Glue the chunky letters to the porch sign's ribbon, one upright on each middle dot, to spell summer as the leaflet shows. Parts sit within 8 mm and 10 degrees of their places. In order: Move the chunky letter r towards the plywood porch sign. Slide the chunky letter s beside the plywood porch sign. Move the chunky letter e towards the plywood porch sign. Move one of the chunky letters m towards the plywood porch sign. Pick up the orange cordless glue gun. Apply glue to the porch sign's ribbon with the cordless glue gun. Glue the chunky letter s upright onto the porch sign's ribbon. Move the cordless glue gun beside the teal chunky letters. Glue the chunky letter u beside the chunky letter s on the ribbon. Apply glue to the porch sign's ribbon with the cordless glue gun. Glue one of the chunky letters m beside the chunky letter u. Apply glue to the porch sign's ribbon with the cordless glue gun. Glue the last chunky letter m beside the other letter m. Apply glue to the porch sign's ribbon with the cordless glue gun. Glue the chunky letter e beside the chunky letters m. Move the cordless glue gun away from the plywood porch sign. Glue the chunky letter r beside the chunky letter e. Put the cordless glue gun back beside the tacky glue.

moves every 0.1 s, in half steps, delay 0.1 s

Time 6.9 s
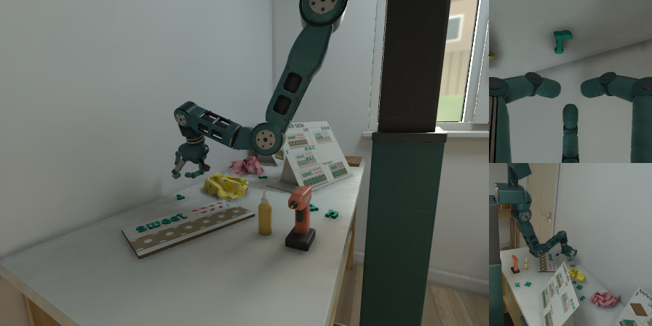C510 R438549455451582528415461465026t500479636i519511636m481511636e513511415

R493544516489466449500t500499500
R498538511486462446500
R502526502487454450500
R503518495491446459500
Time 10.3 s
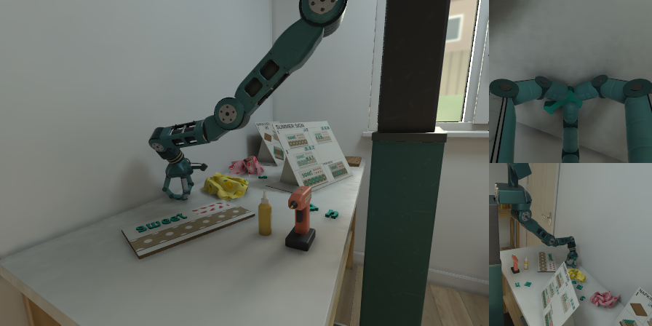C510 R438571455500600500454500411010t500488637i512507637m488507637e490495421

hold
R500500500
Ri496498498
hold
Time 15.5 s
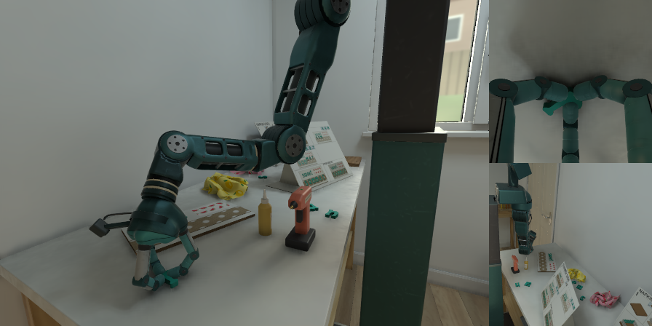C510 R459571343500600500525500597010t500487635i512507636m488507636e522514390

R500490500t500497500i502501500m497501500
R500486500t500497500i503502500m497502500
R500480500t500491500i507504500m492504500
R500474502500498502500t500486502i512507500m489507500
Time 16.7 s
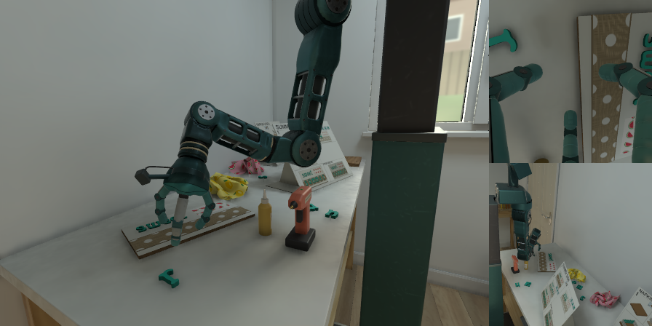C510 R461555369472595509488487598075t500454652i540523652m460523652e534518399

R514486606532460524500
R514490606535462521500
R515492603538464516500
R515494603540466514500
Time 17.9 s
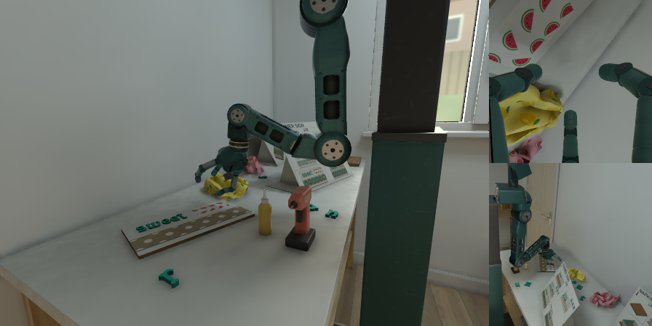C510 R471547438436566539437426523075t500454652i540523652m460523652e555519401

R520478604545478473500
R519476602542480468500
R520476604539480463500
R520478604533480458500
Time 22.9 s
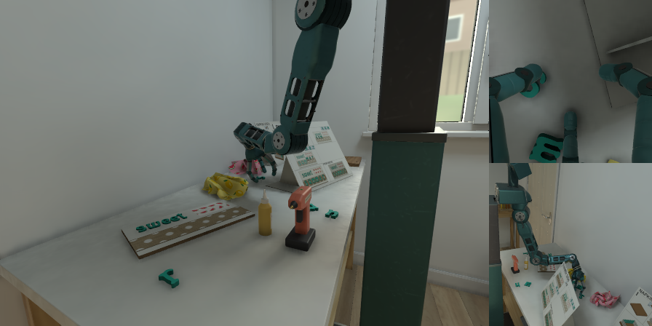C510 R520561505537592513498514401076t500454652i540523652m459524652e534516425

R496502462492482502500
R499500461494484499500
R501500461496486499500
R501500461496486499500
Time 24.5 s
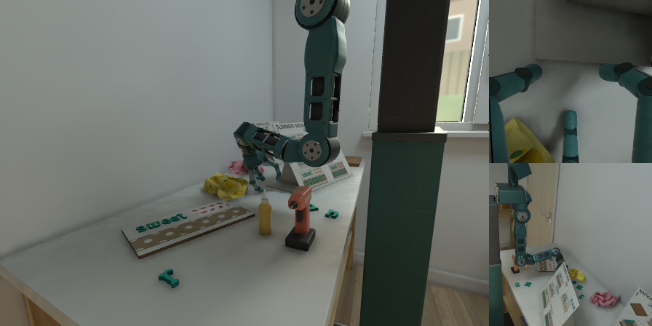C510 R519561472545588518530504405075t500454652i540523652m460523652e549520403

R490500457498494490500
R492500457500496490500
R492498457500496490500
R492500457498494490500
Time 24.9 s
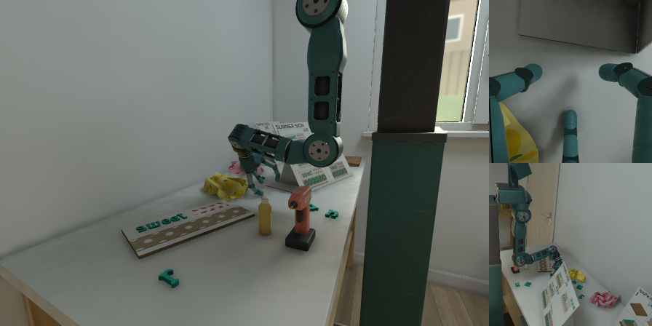C510 R518561462551584520535501406075t500454652i540523652m460523652e551519402

R492500457496494491500
R493500459496494491500
R495500458498494490500
R497500458496494491500
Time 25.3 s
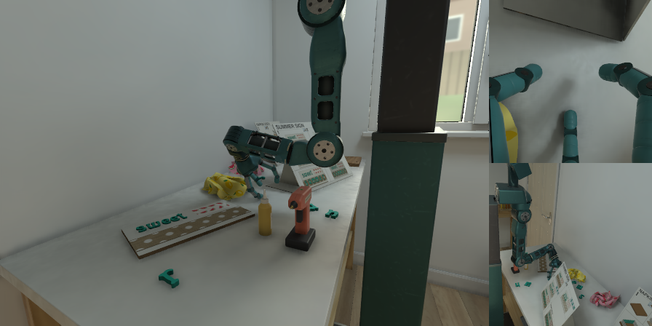C510 R516560453556580522540497408075t500454652i540523652m460523652e553519402

R499500459496496493500
R501500459494494493500
R503502458494494491500
R503502460492494492500
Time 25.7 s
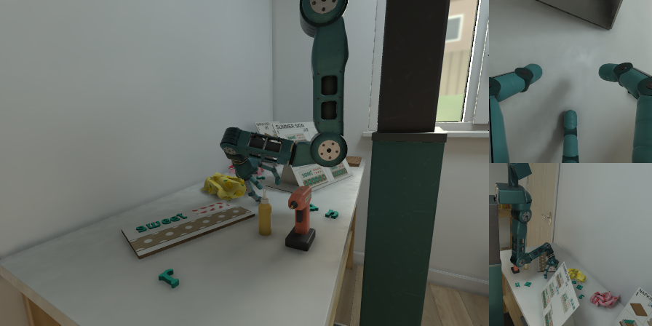C510 R516560444560577522543492410075t500454652i540523652m460523652e554519402

R506502462492492494500
R508502461490492494500
R509502465490494494500
R508502472491494496500
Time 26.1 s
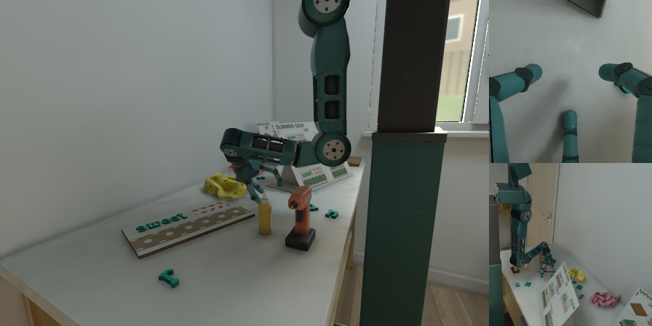C510 R518561437562576521547485413075t500454652i540523652m460523652e556519403

R504502481493494497500
R503502487
R500500492498500498500
hold
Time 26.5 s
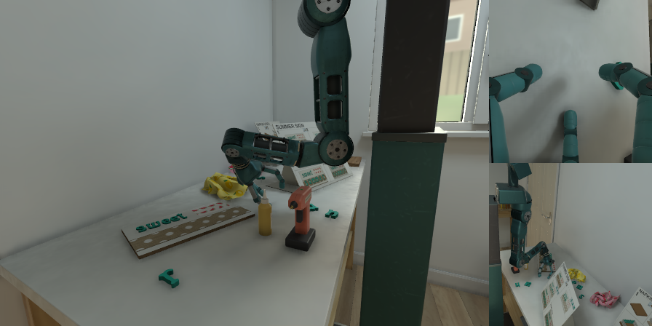C510 R519561433563575520550481415075t500454652i540523652m460523652e557519403

hold
hold
R500482500
R499466504500500502500
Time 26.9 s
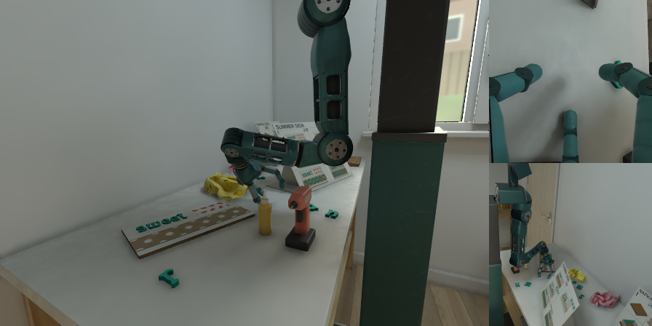C510 R519560433563575520550481415075t500454652i540523652m460523652e557519403

R494456518507500511500
R488454536513502522500
R480452556518502535500
R472452574524504544500
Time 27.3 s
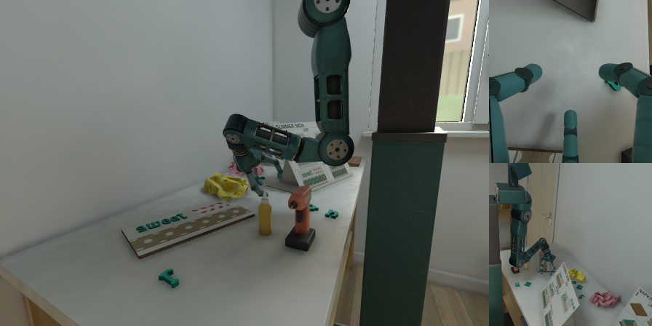C510 R516552438554581524550491414075t500454652i540523652m460523652e558519403

R468450585529504549500
R465450592534506550500
R464450596535506547500
R463450599539508545500
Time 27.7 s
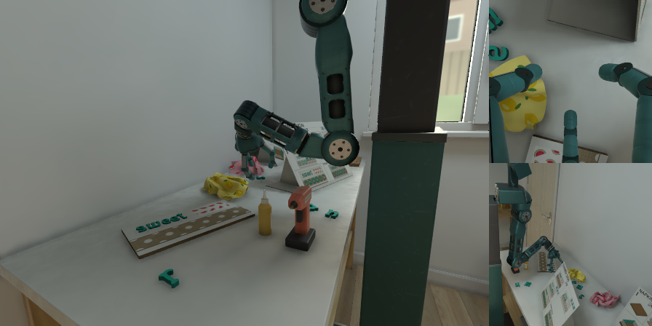C510 R508540460522588543542531415075t500454652i540523652m460523652e560519399

R462452603539510538500
R463456609537514535500
R467466618531518530500
R477478624525522527500
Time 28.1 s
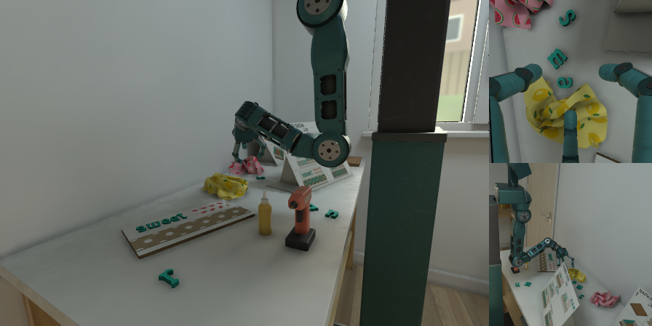C510 R500530483506578562522559423075t500454652i540523652m460523652e552519401

R497502622514532524500
R521526612501540520500
R546548594487548517500
R564562576477552515500
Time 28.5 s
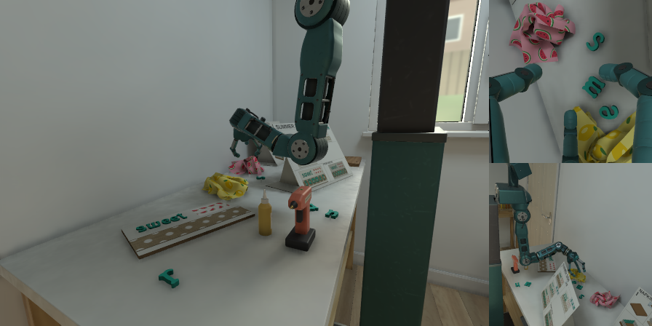C510 R504535506512579561491562422075t500454652i540523652m460523652e540519412

R571568558471554509500
R568566548465556500500
R558560538465552490500
R548550530468544485500
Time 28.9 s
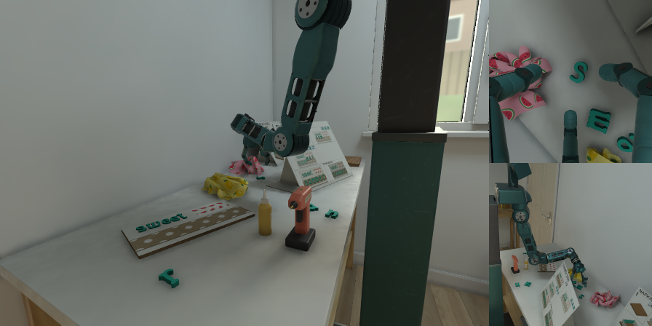C510 R519548516530590533459543420075t500454652i540523652m460523652e531514429

R535536519476532483500
R525520511482522486500
R513510505492512492500
hold
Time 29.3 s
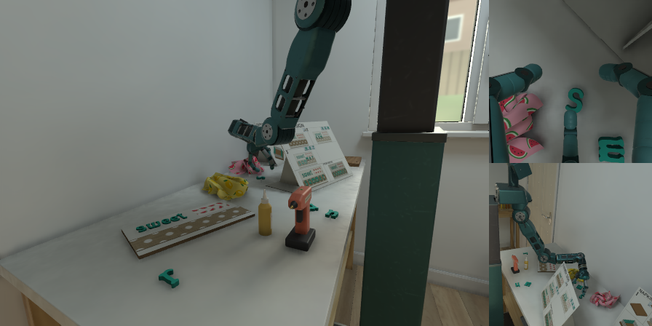C510 R525554518543589514449537422075t500454652i540523652m460523652e526508440

hold
hold
R500512502
R502524502
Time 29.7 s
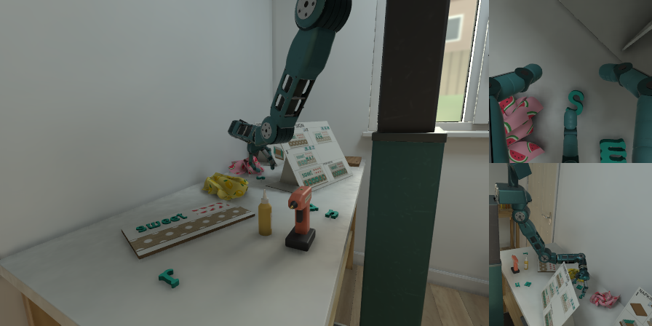C510 R525555518543589515449537423075t500454652i540523652m460523652e526508440

R502528502
R502528500
R500524500
R500520500
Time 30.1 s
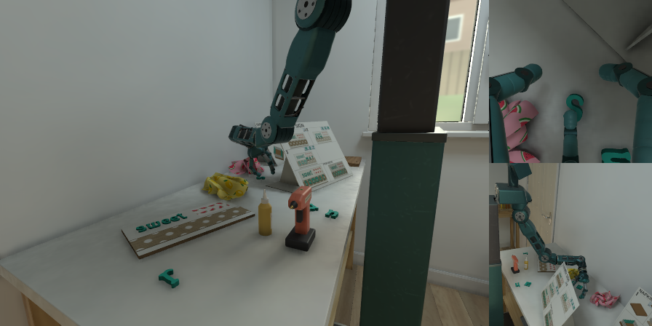C510 R525560519543589515449537423075t500454652i540523652m460523652e526508441

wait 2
R502506500m497502500
hold
Rm496502501
R500504498498498498500
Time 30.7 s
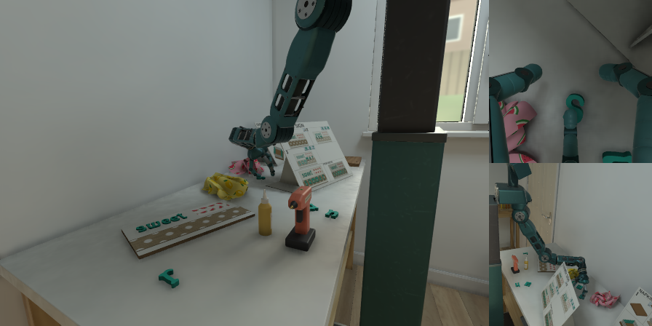C510 R525561519542589515449537423074t500454652i540523652m462522652e525508441

R499506496496496499500m495503501
R499506494494494499500m495503501
R496506493494490499500m494503501
R493506489492486500500
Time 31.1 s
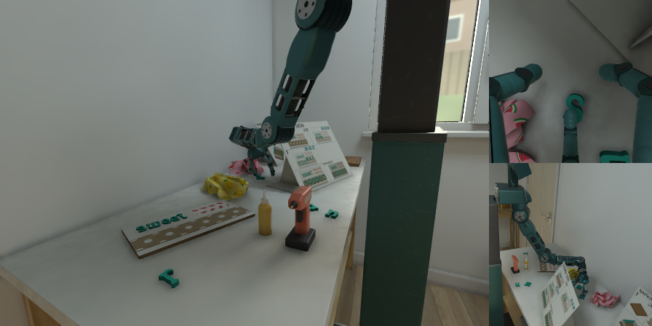C510 R525561519542590514451535420074t500454652i540523652m462522652e526508440

R493506485488484501500m493504501
R492506481486482501500
R490506482485480499500m493504501
R490506482487480499500m493504501
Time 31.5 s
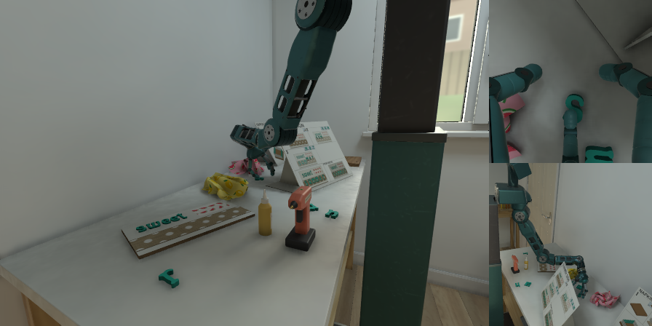C510 R523561516539591512462528412074t500454652i540523652m461522652e528510437

R489506480487478499500
R488508476488478501500m492504501
R488508474487478499500
R488508472487478499500m492504501
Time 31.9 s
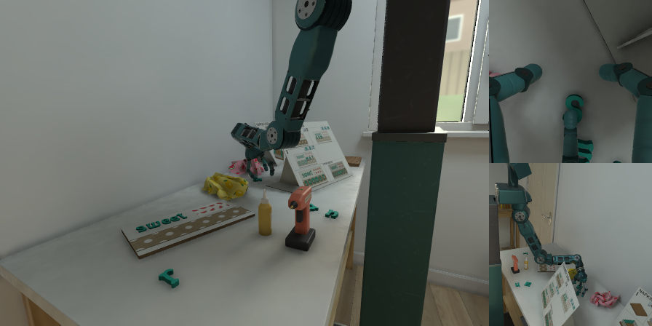C510 R520561512536593511475521405075t500454652i540523652m461523652e530512433

R487508470487478499500
R488508466487478499500m492504501
R490508465489478498500m492504501
R494508464491480498500m492504501
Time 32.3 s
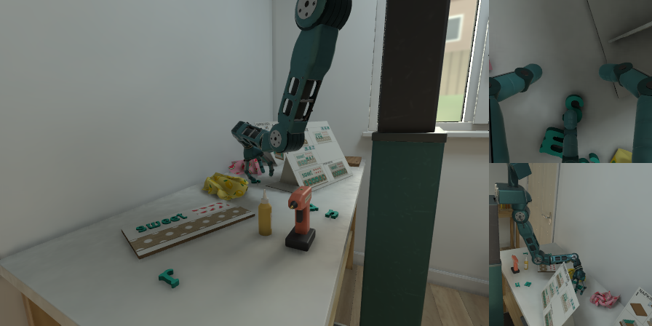C510 R518561506534593509490514401075t500454652i540523652m460523652e532514428

R496508464491480496500m492504501
R498508466493484495500m493504501
R499508469493486497500
R501508477495490497500m493504501
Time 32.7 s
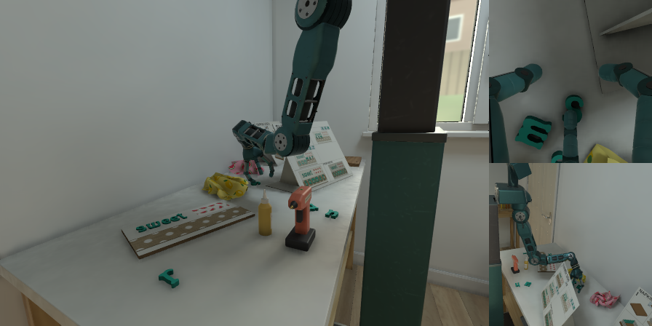C510 R517562500534594509501510400076t500454652i540523652m460523652e535516423

R502508483497494497500
R504508489497496497500
R503508493
hold
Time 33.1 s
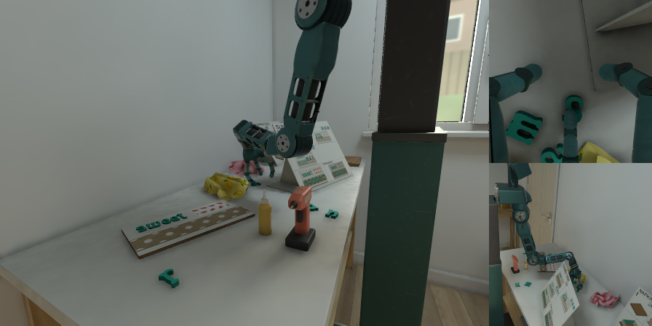C510 R517562498534594509504508400076t500454652i540523652m459523652e535517422

Rm494504501
hold
R503508493499498496500
R504508489499496496500
R506508480497494497500
R509508475497490497500
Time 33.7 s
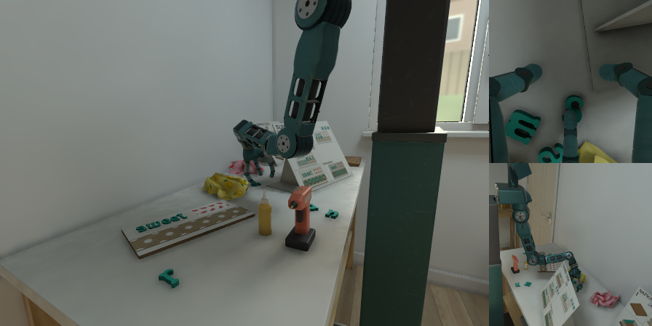C510 R517562497534594509506507400076t500454652i540523652m459524652e536517421

R513508468497488495500
R516508463496486493500m495503501
R515508460496486493500
R514508460496488493500
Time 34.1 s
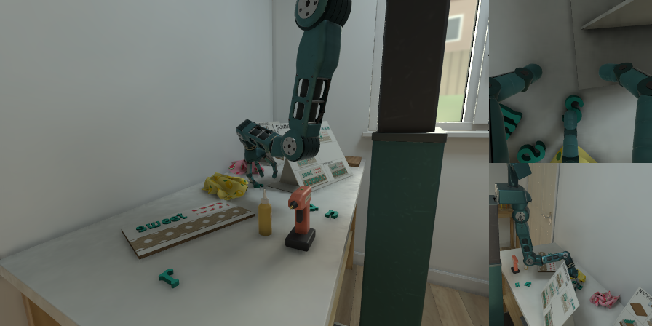C510 R519562491535593511515506401076t500454652i540523652m459523653e540518415

R511506459498488490500
R509506457498488490500
R504506454498490490500
R502508454498490490500
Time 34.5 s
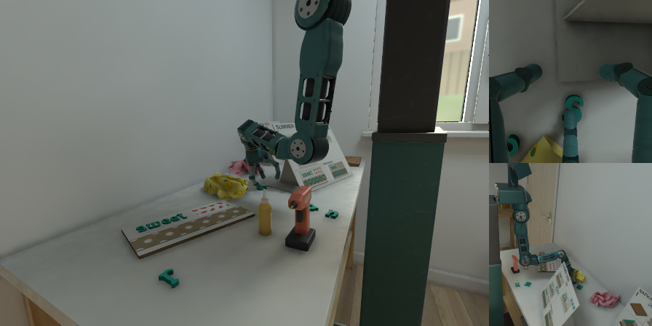C510 R520561484538592512522504403075t500454652i540523652m460523653e543519410

R498506455498490490500m494503501
R498506453498492490500
R496506454500494492500
R494506454500492492500
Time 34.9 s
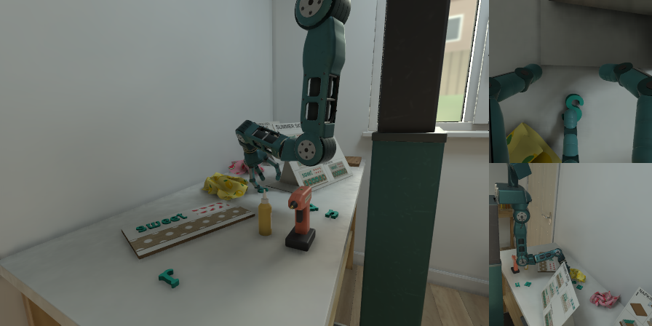C510 R519561474542590514528502404074t500454652i540523652m462522653e547520404

R494506454500492490500
R494506454500494490500m491505501
R492506457500494490500
R492506457500494490500
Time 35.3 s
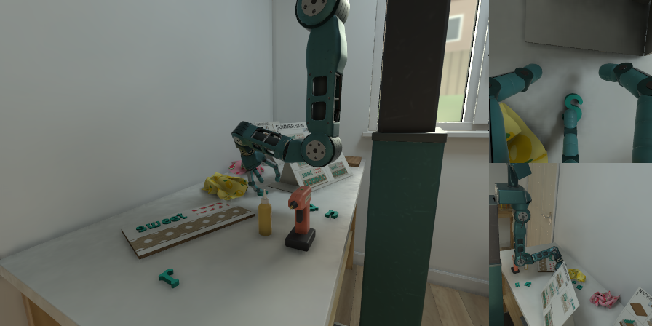C510 R518561466546587516533501405074t500454652i540523652m462522653e550520402

R494506456500494490500m491505501
R494506456500496490500
R494508454500496492500m490506500
R496508454500494490500m489506500
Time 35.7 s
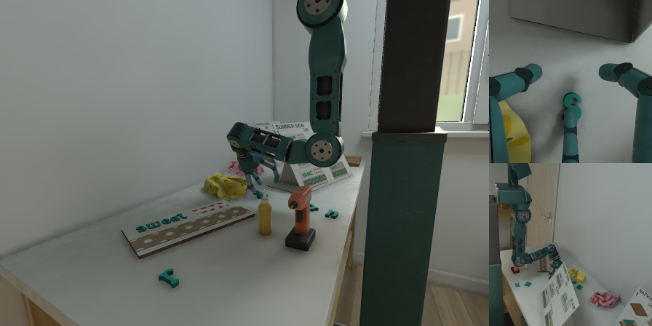C510 R516560457549585518536499407073t500454652i540523652m463521653e552519401

R498506455498494490500m488507500
R500506455498494490500m487508501
R502506456498496490500
R504508456498496490500m487508501
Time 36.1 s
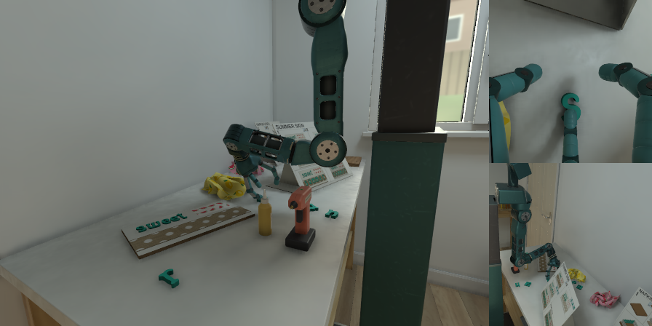C510 R515560449553582519539496408074t500454652i540523652m462522652e554519402

R506508456498494490500
R508508455496494491500m486508501
R509508457496494491500m485509501
R511508459496492491500
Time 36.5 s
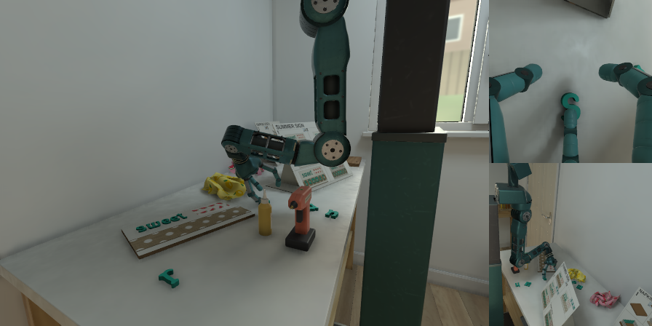C510 R516560440556580520543492410074t500454652i540523652m462522652e556519402

R512508462496492491500m484509501
R511508469496494491500
R509508477496496493500m483510501
R507508484497498495500
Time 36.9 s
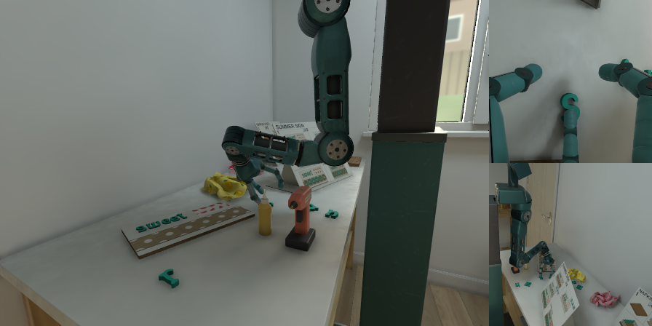C510 R518560434559579520546487412074t500454652i540523652m462522652e557519403

R504508489m483510501
hold
Rm482510501
R503508497
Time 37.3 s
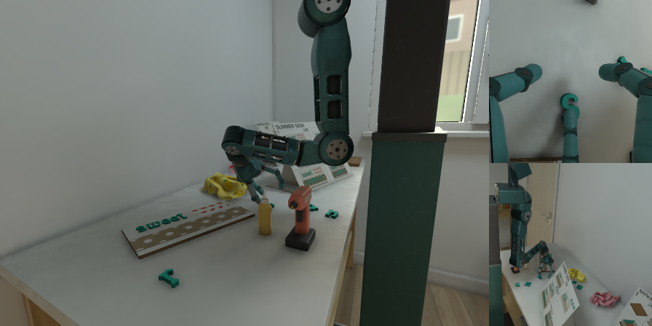C510 R518560433559578519546486412074t500454652i540523652m462522652e557519403

R503504497m482511501
R503488497
R502470500504500499500
R493460514509500510500
R482458531515502523500m506496499
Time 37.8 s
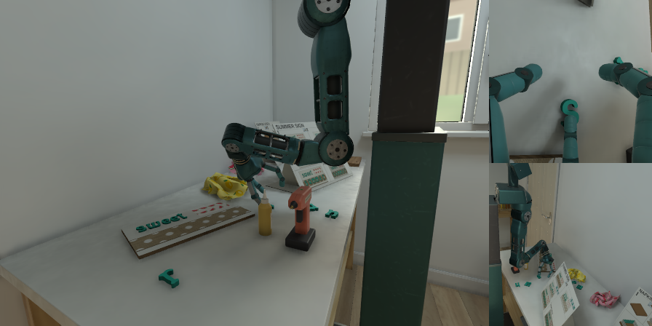C510 R518557433559578519546486412086t500454652i540523652m447531654e557519403

R472460549522506536500m513492499
R465464561529508547500m514492499
R459464571533510554500
R454464578537512555500
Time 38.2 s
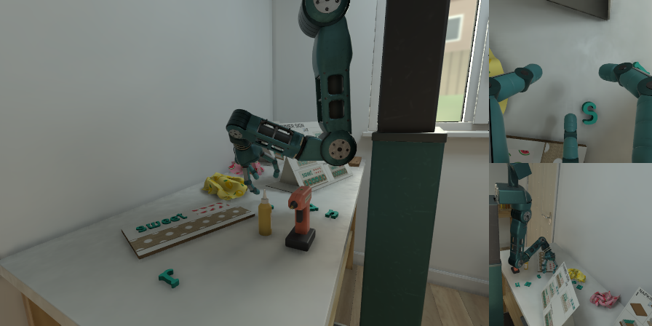C510 R511549445536588532542515410077t500454652i540523652m457525652e561519402

R451464581539514555500
R453468580539516553500
R459474583537516553500
R464482584530518553500
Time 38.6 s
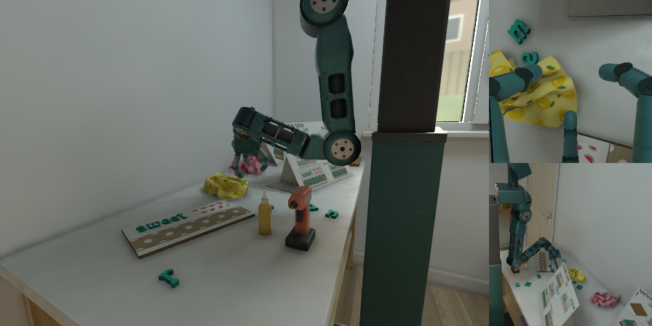C510 R500541462506585553518551416076t500454652i540523652m459523652e561518400

R467500590516524545500
R468516595500532537500
R473532588475538516500
R484542575454538496500
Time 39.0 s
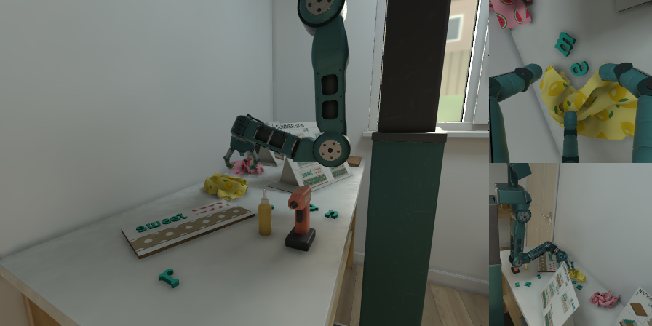C510 R494542481493581559486558419076t500454652i540523652m459523652e548520404

R505548556443534484500
R523552540445528482500
R528544524455520483500
R523534511469512489500
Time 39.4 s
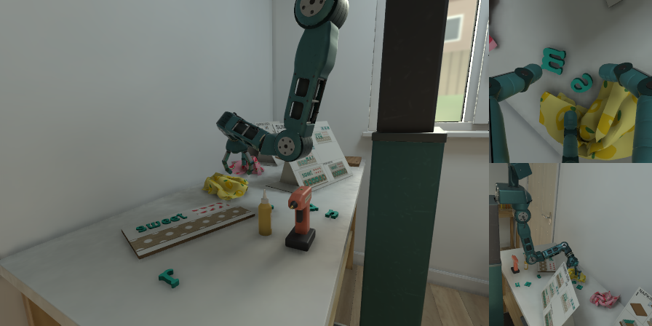C510 R495551491511596528471529409076t500454652i540523652m459523652e533517417

R513518503484506493500
hold
hold
hold
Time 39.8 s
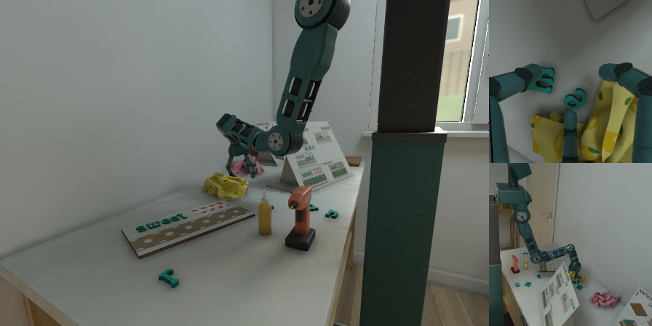C510 R498556492517598512467517407076t500454652i540523652m459523652e529515423

R502512502
R504522501
R504528499
R502528500
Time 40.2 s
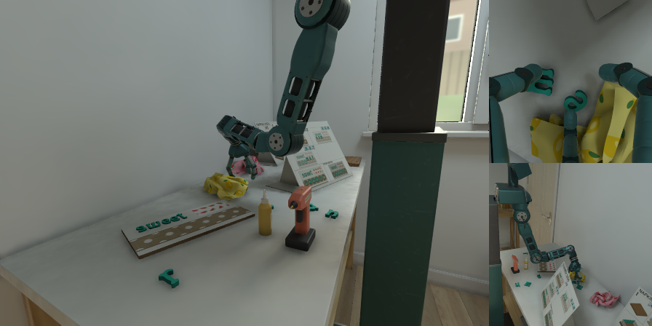C510 R499558492517598512467518407076t500454652i540523652m459523652e529515422

R500524500
R500520500
hold
hold
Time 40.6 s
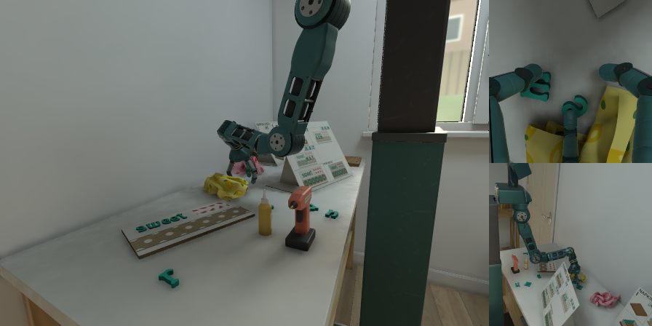C510 R498562492516598513467518407074t500454652i540523652m462522651e530515422

R504512501m498501502
Rm497502502
Rm497502503
R506510501497502495500
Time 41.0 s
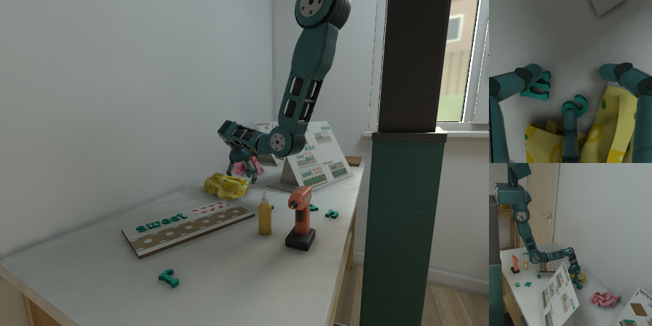C510 R498563492515598513467517407074t500454652i540523652m462522651e530516422

R508510500496504493500m496502503
R516512500492508492500m496502503
R524512499490512490500
R534512498487512487500
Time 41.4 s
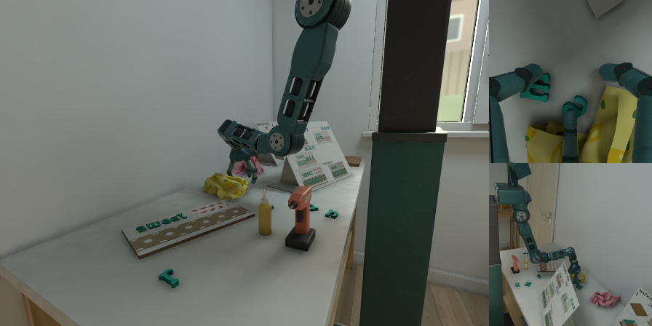C510 R499562492517598510465515407076t500454652i540523652m459524652e529515423

R545512498484512483500
R551512499484506483500m503498501
R553514498486500483500m506497501
R545506500493492485500m505497500
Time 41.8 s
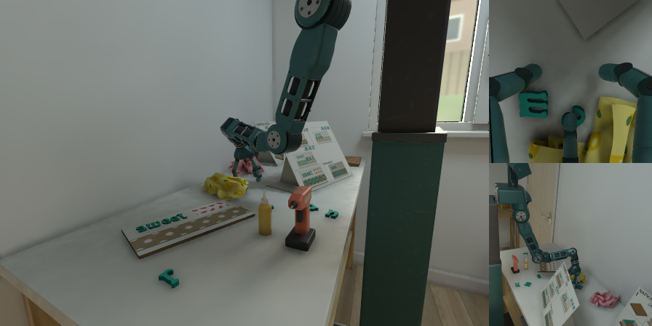C510 R508563491524597497460507409078t500454652i540523652m456525654e530514426

R538498497495486489500m503498499
R536498494496482493500
R532498495497478495500
R529498493499476496500
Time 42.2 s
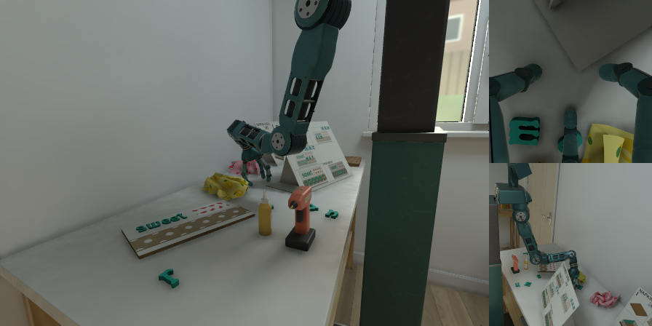C510 R516563491530595497470506405075t500454652i540523652m461523653e534516423

R524500490501474496500
R518500488502472498500
R515498484502472498500
R510498479502472498500
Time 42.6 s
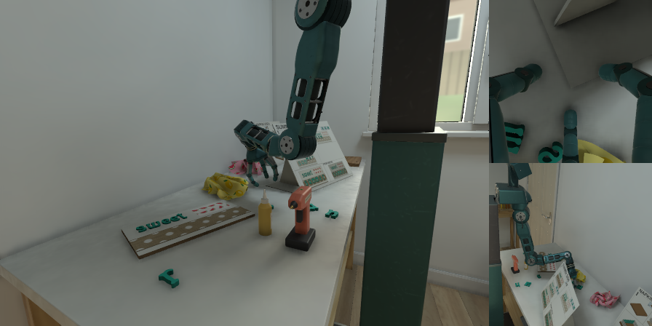C510 R521563489532595502486507401075t500454652i540523652m461523653e538518418

R505498478501470496500
R500500473503466495500
R495500470503466495500
R490498465503466493500
